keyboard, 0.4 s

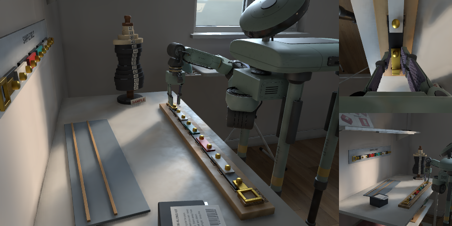R 34 445 1295, 0 100 0, -96 0 -27, 27. Base. Camera 514, 1 37 93, 100 -2 0

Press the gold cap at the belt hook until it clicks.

> f12
